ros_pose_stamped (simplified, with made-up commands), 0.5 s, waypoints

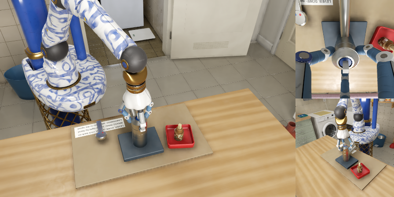R 561 82 142, 1 2 -100, 77 64 2, 47, tips 0 -31 146, 29 16 146, -27 16 146. Camera 1063 -245 781, -60 44 -67, 60 80 -1
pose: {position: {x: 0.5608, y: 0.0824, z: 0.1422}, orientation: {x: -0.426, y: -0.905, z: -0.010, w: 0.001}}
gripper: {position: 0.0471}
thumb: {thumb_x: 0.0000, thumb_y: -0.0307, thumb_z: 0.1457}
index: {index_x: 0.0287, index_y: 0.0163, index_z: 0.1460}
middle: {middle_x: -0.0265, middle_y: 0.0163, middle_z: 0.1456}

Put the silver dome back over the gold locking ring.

pose: {position: {x: 0.5608, y: 0.0828, z: 0.1396}, orientation: {x: -0.426, y: -0.905, z: -0.009, w: 0.003}}
gripper: {position: 0.0326}
thumb: {thumb_x: 0.0000, thumb_y: 0.0063, thumb_z: 0.1247}
index: {index_x: -0.0153, index_y: -0.0087, index_z: 0.1130}
middle: {middle_x: 0.0153, middle_y: -0.0095, middle_z: 0.1131}
